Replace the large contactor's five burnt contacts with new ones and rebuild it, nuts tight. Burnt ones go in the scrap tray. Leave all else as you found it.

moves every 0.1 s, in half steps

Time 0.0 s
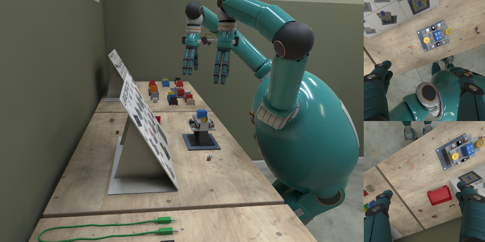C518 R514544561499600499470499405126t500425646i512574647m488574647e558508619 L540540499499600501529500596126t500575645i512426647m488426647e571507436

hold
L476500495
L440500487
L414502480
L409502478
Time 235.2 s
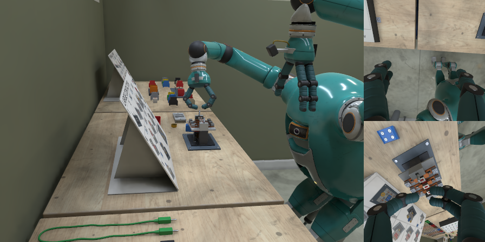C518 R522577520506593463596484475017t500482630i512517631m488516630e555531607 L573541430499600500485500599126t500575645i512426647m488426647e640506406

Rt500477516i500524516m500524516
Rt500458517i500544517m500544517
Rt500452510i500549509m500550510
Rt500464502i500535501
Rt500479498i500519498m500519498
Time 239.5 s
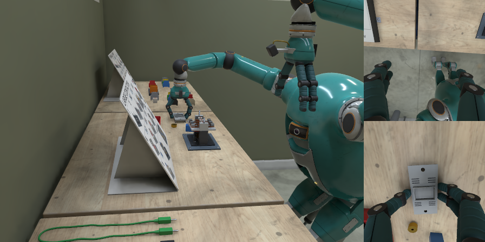C518 R502604585499600500599501513051t500465646i512533647m488533647e564542627 L573541430499600500485500599126t500575645i512426647m488426647e640506406

Rt500501500i500495500m500495500
Rt500505499i500497499m500497499
Rt500510498i500494499m500494499
Rt500516496i500491498m500491498
R500494500
R500486500i500489498m500489498
R498476499
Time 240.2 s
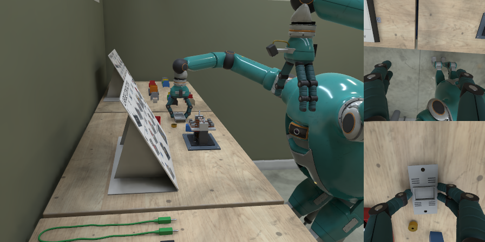C518 R502602585499600500599500513047t500468645i512532647m488532647e564541627 L573541430499600500485500599126t500575645i512426647m488426647e640506406

R498470499
R500474500
R500486500
hold
hold
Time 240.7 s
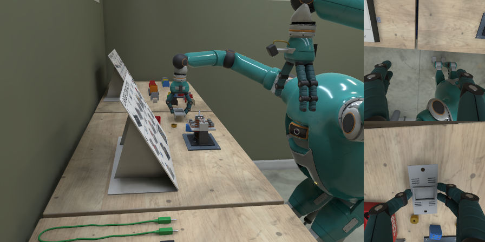C518 R501598585499600500599501513047t500468645i512532647m488532647e564540626 L573541430499600500485500599126t500575645i512426647m488426647e640506406

hold
R512472464e495482486
R523444427e488474473
R526430412e485466464
R526434412
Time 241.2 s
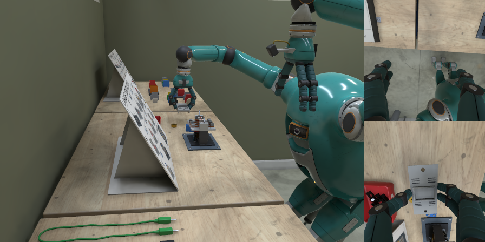C518 R506586570499600500599501513047t500468645i512532647m488532647e562535622 L573541430499600500485500599126t500575645i512426647m488426647e640506406

R526436412
R526438412
R527444408
R530454405e485468441
R531468400499502502500e486470436
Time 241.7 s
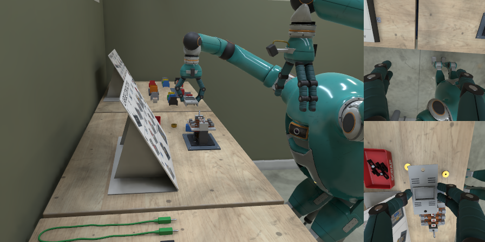C518 R514572545499600500599501513047t500468645i512532647m488532647e557527607 L573541430499600500485500599126t500575645i512426647m488426647e640506406

R531476396e484478432
R533488394e483484427
R531496396e485486424
R529502402e488490426
R528502411e492494434
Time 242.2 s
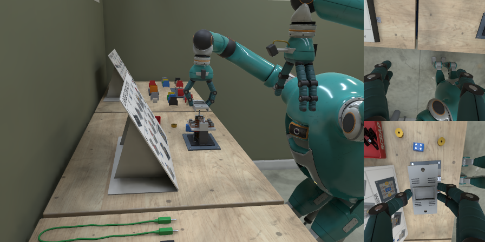C518 R522570518499600500599501512047t500468645i512532647m488532647e553523587 L573540430499600500485500599126t500575645i512426647m488426647e640506406

R520508440e494500455
R509512472e497502480
R502510491
hold
hold
hold
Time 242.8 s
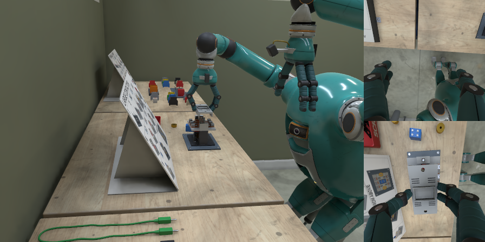C518 R524572511499600500599501512047t500468645i512532647m488532647e552523581 L573541430499600500485500599126t500575645i512426647m488426647e640506406

hold
R499506512
R499512522498500499500
R499514522
R499516514
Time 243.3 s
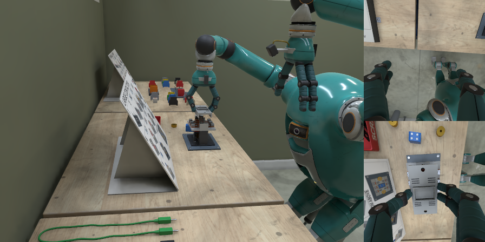C518 R524574515500600499599501512047t500468645i512532647m488532647e551524584 L573540430499600500485500599126t500575645i512426647m488426647e640506406

R501516506
R500514500
R500512500
R500510500
R499510502
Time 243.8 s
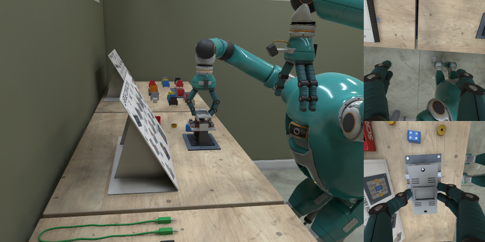C518 R524578515499600499599501512047t500468645i512532647m488532647e551526586 L573540430499600500485500599126t500575645i512426647m488426647e640506406

R500510500
R500512500
R500512500
hold
hold
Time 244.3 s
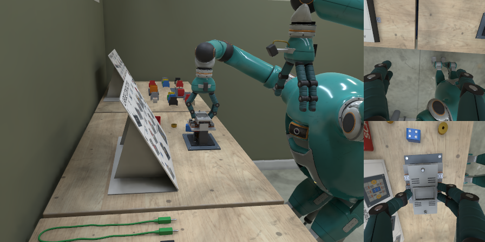C518 R524580515500600499599501512047t500468645i512532647m488532647e550527586 L573541430499600500485500599126t500575645i512426647m488426647e640506406

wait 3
R500502500
R500504500
R500506500
R500508500
R501510498
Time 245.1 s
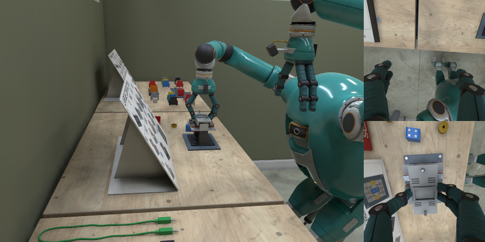C518 R524582515500600499599501512047t500468645i512532647m488532647e550528586 L573541430499600500485500599126t500575645i512426647m488426647e640506406

R501508498
R500504500
R500502500
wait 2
Rt500507499i500494499m500494499
R500500500500498500500t500501500i500499500m500499500
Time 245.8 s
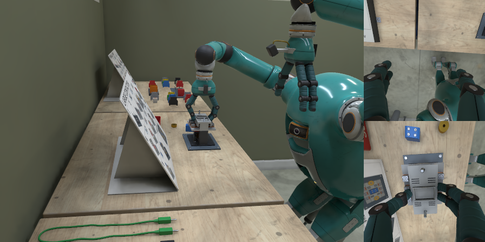C518 R524583515500600499599501512047t500467645i512532647m488532647e550528586 L573541430499600500485500599126t500575645i512426647m488426647e640506406

Rt500498500i500502500m500502500
R500496500500502500500t500498500i500503500m500503500
R500480500500502500500t500497500i500504500m500504500e507486498
R500462503e510478497
R505450516500496500500
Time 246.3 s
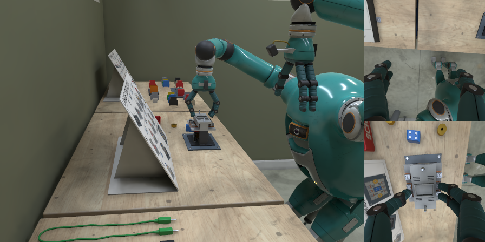C518 R524577516500600499599500513055t500464646i512536647m488536647e551526586 L573540430499600500485500599126t500575645i512426647m488426647e640506406

R509448537500492500500
R516468568500490500500t500499500
R522492590500488500500e526496585
R523520598501488498500
R523540593501488498500
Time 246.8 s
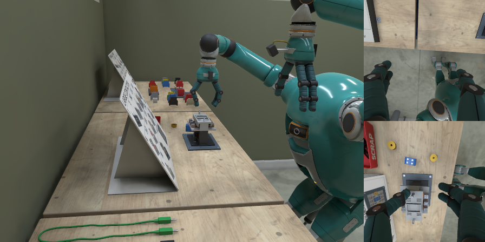C518 R529575536500600499597501523056t500463646i512536647m488536647e556524603 L573540430499600500485500599126t500575645i512426647m488426647e640506406

R521562581501488498500
R518574569503488500500
R513574555503490500500
R511566541500492500500e517522538
R506552525
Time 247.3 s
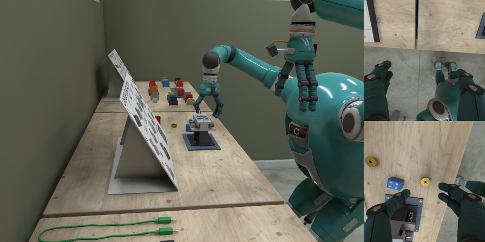C518 R533593552499600500595501531056t500463646i512536647m488536647e562533620 L573541430499600500485500599126t500575645i512426647m488426647e640506406

R503534510500498500500
R500516503
R500504500
hold
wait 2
R498516499t500509500i500492500m500492500
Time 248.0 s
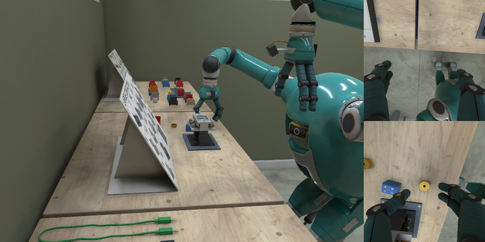C518 R533596553499600500595501532056t500463646i512536647m488536647e562535622 L573540430499600500485500599126t500575645i512426647m488426647e640506406

R497530498t500502500i500499500m500499500
R497534498t500507499i500494499m500495499
R498528499t500505500i500495500m500495500
R500522500m500495500
R500518500t500505500i500496500m500496500
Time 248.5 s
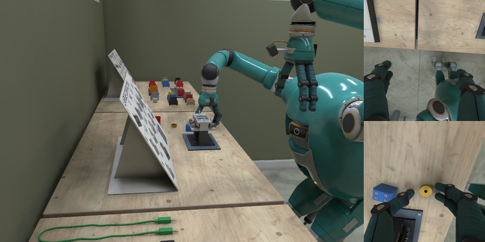C518 R533604552500600500595500532040t500472646i512528647m488529646e561538621 L573540430499600500485500599126t500575645i512426647m488426647e640506406

R500510500t500504500i500495500m500495500
Rt500503499i500498499m500498499
Rt500509498i500493499m500493499
Rt500502500i500499500m500499500
Rt500505499i500496500m500496500
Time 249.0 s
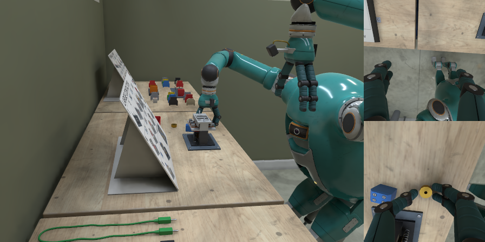C518 R533605552499600500595500532028t500478645i512523646m488524646e561538621 L573540430499600500485500599126t500575645i512426647m488426647e640506406

Rt500502501i500497501m500497501
Rt500503501
Rt500503501i500496500m500496500
Rt500504500i500495500m500495500
Rt500505500i500495500m500495500
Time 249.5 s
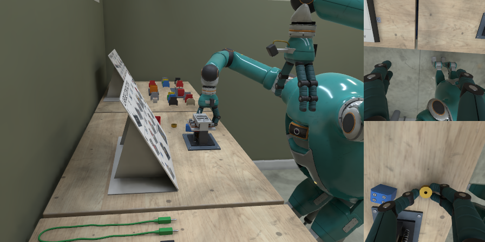C518 R533605552499600500595500532019t500482645i512519647m488519647e561538621 L573541430499600500485500599126t500575645i512426647m488426647e640506406

Rt500501500i500499500m500495500
Rt500503499i500498499m500498499
Rt500509496i500493497m500494497
Rt500515494i500489496m500491496
Rt500512495i500491497m500493497
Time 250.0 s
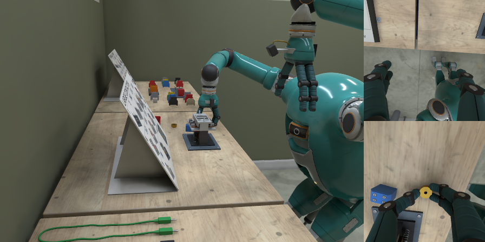C518 R533605552499600500595500532016t500484645i512518646m488517646e561538621 L573541430499600500485500599126t500575645i512426647m488426647e640506406

R500492500t500511496m500493498
R500482500
R500472500m500492498
R500470500i500491497
R500480500
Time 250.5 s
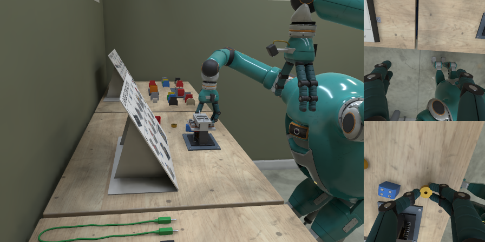C518 R533599552499600500595501532016t500484645i512518646m488517646e561537622 L573540430499600500485500599126t500575645i512426647m488426647e640506406

R498492499t500511496i500490497m500491497
Rt500512495
hold
R501494496500498500500m500490497
R498466476500486500500t500513495i500489496e493480480
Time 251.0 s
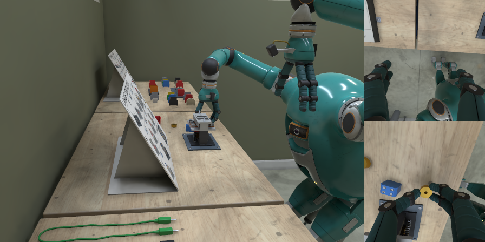C518 R532597551500600500594500533016t500484645i512518646m488517646e561536621 L573540430499600500485500599126t500575645i512426647m488426647e640506406

R495436456500472500500m500490496e486468459
R495422444500466500500
R495422441501464498500
R494424435500464500500
R493434430500464500500t500515494i500488496m500489496
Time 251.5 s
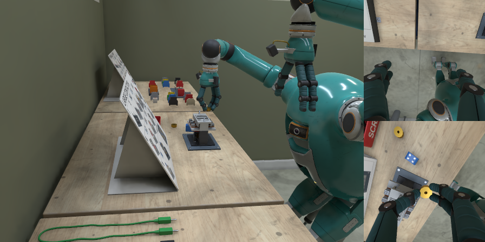C518 R531577536500600500579500562016t500484645i512518646m488517646e556528608 L573541430499600500485500599126t500575645i512426647m488426647e640506406

R492448418500466500500e480474420
R492460411500466500500e482478414
R491478406500464500500e482490408
R491492406500466500500e483500407
R492500411499468502500e488504416
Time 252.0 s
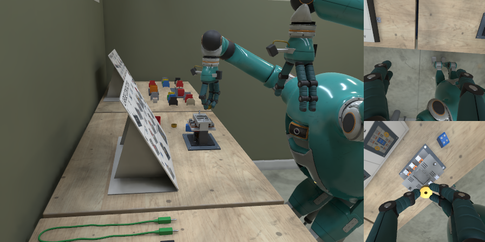C518 R529570511500600501555499584016t500484645i512518646m488517646e551525584 L573541430499600500485500599126t500575645i512426647m488426647e640506406

R492504424499472502500e493506427
R496510452500482500500
R499514479
R499510494497498500500
hold
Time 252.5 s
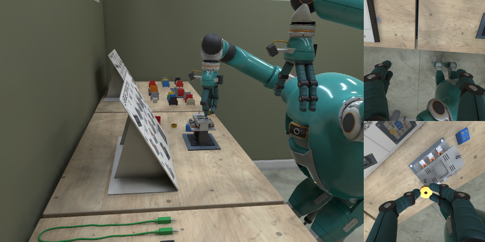C518 R528572502500600500545500589016t500484645i512518646m488517646e550526573 L573541430499600500485500599126t500575645i512426647m488426647e640506406

hold
hold
hold
R492504504
R484508508
R484512508
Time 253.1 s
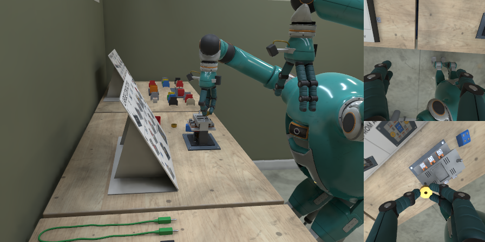C518 R526573503500600499545501589016t500484645i512518646m488517646e549527573 L573541430499600500485500599126t500575645i512426647m488426647e640506406

R489512504
R494512501
R500512500
R503512500
R500512500
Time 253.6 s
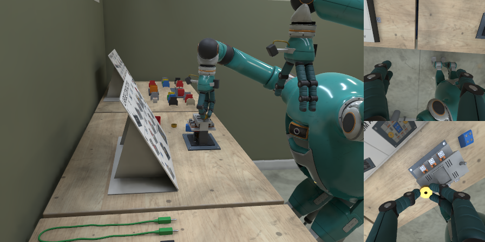C518 R525577503500600499545501589016t500484645i512518646m488517646e548529574 L573541430499600500485500599126t500575645i512426647m488426647e640506406

R500514500
R500514500
R500510500
hold
hold
R500504500500546500500e505486496
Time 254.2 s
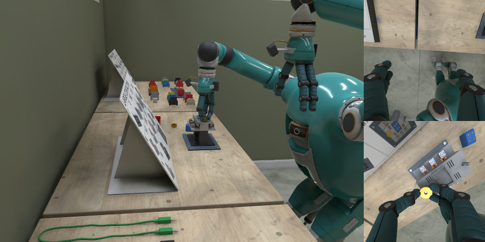C518 R525578503499600499545501589016t500484645i512518646m488517646e548530574 L573540430499600500485500599126t500575645i512426647m488426647e640506406

R500502500500592500500
R499502502500610500500
R499504502500612500500e508482499
R502504501502614501500
R502504501502614501500e510480497
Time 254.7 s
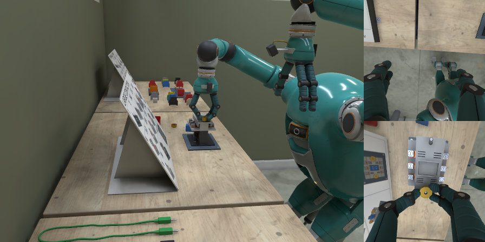C518 R525578504499600500599501516016t500484645i512517646m488517646e550525574 L573540430499600500485500599126t500575645i512426647m488426647e640506406

R502504501500612500500
R502504501500612500500e511480498
R503504500500612500500
R503504500500614500500e512478497
R504504501500614500500
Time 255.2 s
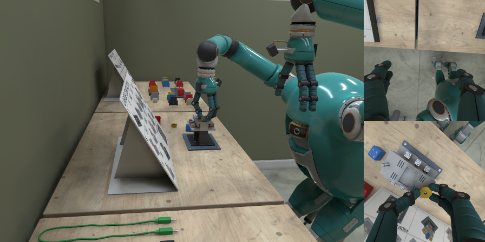C518 R525578504500600500564500423016t500484645i512517646m488517646e553520574 L573540430499600500485500599126t500575645i512426647m488426647e640506406

R504504501500612500500e514478495
R504504498500612500500
R504502498502612501500
R504504498502614501500
R502504497500614500500e501498498
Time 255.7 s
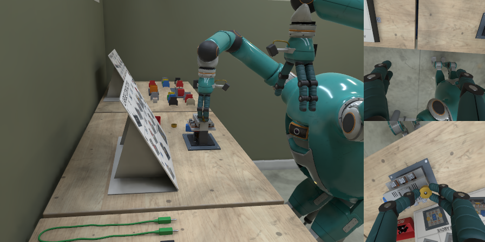C518 R525578505500600500466500406016t500484645i512517646m488517646e556515572 L573540430499600500485500599126t500575645i512426647m488426647e640506406

R502504497500612500500
R502504497500612500500e497504500
R502504497500612500500
R501504496500612500500e498502499
R501504496502612501500
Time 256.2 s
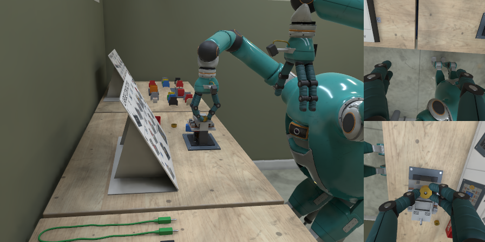C518 R526578504500600500402500480016t500484645i512517646m488517646e556515572 L573540430499600500485500599126t500575645i512426647m488426647e640506406

R501504496502614501500e496506499
R500504497500614500500
R500504497500612500500e497504500
R500504497502612501500
R498504499500612500500e500502497
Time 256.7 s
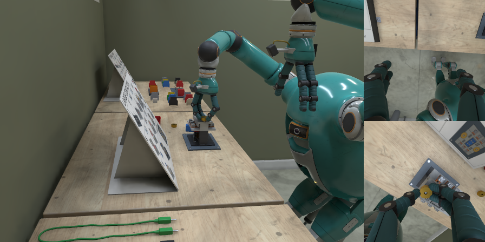C518 R526578503500600500433500574016t500484645i512517646m488517646e556515572 L573541430499600500485500599126t500575645i512426647m488426647e640506406

R498504499500612500500
R498504499500606500500
R500502500502568501500
hold
R500504500
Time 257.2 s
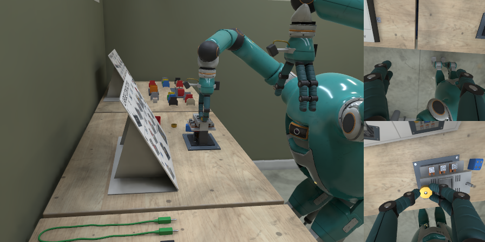C518 R525578503499600500498500600016t500484645i512517646m488517646e557513571 L573540430499600500485500599126t500575645i512426647m488426647e640506406

hold
Rt500511495i500491497m500492497
Rt500504498i500497499m500497499
R502504501500496500500t500499500i500501500m500501500
R502504501500490500500t500498500i500502500m500502500
R500504500500476497500t500498500i500503500m500503500
R500502500500440497500i500502500m500502500
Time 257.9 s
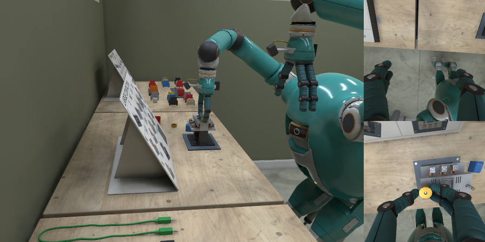C518 R525579503500600500489500599021t500481645i512520646m488519646e557514571 L573541430499600500485500599126t500575645i512426647m488426647e640506406

R502500501500404500500t500499500m500501500e488516509
R502498501500388500500m500499500
R502498501498384499500t500498500i500499500m500499500
R502500501498384499500m500500501e486522509
R502500501498384499500
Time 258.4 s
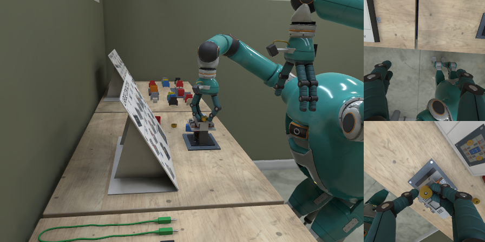C518 R526579504500600500411500545023t500480645i512520646m488520646e553520574 L573540430499600500485500599126t500575645i512426647m488426647e640506406

R500500500500384500500e489520504
R499502502500384500500m500500499
R499500502501384498500e490520503
R499500502501384498500
R499500502498384499500e492516501
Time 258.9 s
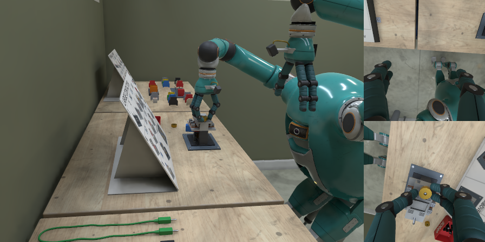C518 R526579504500600500418500443024t500479645i512520646m488520646e550526575 L573540430499600500485500599126t500575645i512426647m488426647e640506406

R499500502498384499500
R499498502500384500500m500500501
R497500500501384498500i500501500e492516497
R498500499501384498500
R498500499500384500500
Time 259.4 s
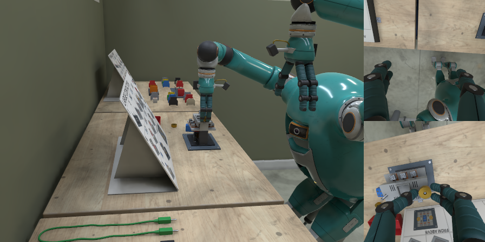C518 R525579504500600500511500401024t500479645i512520646m488520647e548530575 L573540430499600500485500599126t500575645i512426647m488426647e640506406

R498502499500384500500e494516501
R498500499500384500500
R500500497500384497500
R498500499501384498500e495514496
R498500499500384500500
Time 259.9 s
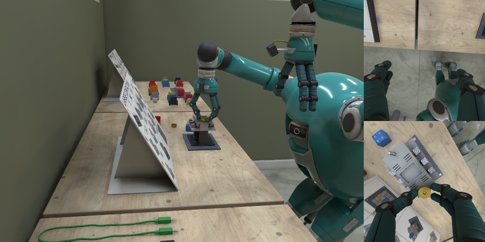C518 R525579504500600500593500462024t500479645i512521646m488520647e546535574 L573541430499600500485500599126t500575645i512426647m488426647e640506406

R500498497500384500500
R501500498501384498500e497512498
R501500498501384498500
R501500498498384499500
R501502498498392499500e497510500
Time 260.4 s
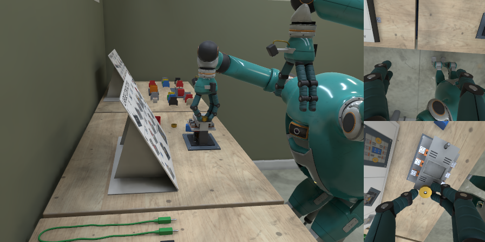C518 R525579504500600500577500564024t500479645i512521646m488520647e545539573 L573540430499600500485500599126t500575645i512426647m488426647e640506406

R501502498500430500500
hold
hold
hold
Rt500503500i500496500m500495500
R500500500500504500500t500504500i500495500
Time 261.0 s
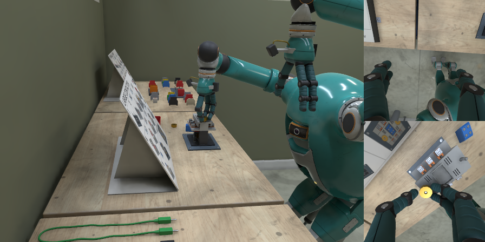C518 R525579503500600500554500584023t500479645i512520646m488520647e545539573 L573540430499600500485500599126t500575645i512426647m488426647e640506406

R500500500500512500500t500504500m500494500
R499500502500524500500t500504501i500501500m500499500
R497500500500558500500t500502499i500497499m500496499
R497500500500594500500t500508497i500493498m500492497e503490502
R499500502500612500500t500513494i500488496m500487495
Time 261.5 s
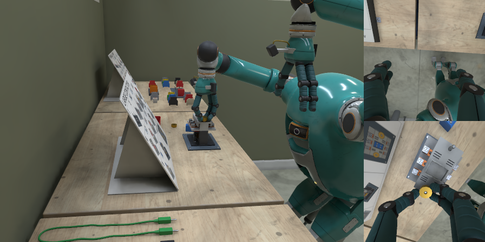C518 R525579504500600500584500554018t500483645i512518647m488517647e545538574 L573540430499600500485500599126t500575645i512426647m488426647e640506406

R500500503500616503500t500510496i500491497m500490496e505484504
R500500503502618501500t500511496i500491497
R500500503500618500500e505484504
R500500503500616500500t500512495i500491497m500491497
R503500502500616503500t500511496m500492498e506482502
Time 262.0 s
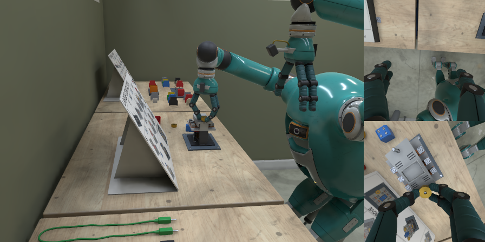C518 R525579504500600500587500451016t500483645i512517646m488515646e546535574 L573540430499600500485500599126t500575645i512426647m488426647e640506406

R503500502500616500500t500512495m500491497
R503498502500616500500t500514495i500490497m500490497e508482503
R504500501500616500500t500515494i500489497m500488496
R506500499502616501500t500516493i500488496m500488495
R506500499500616500500e507480500
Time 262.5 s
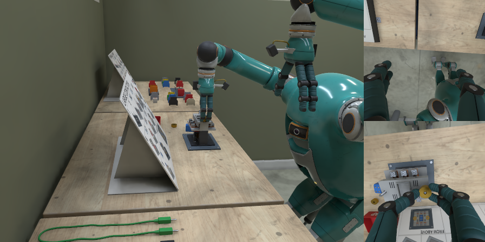C518 R525579505500600500498500400016t500483645i512517646m488515647e548531575 L573541430499600500485500599126t500575645i512426647m488426647e640506406

R506500499500616500500
R507500498500616500500
R505500496500616500500e511478498
R505500496502616501500
R504500495502616501500
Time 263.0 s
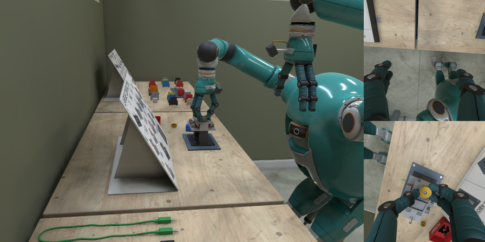C518 R525579505500600500411500454015t500483645i512517646m488515646e550525575 L573541430499600500485500599126t500575645i512426647m488426647e640506406

R504500495499616502500e511478496
R502500494499616502500
R502500494500616500500
R501500496500616500500e513476490
R499500494500616500500
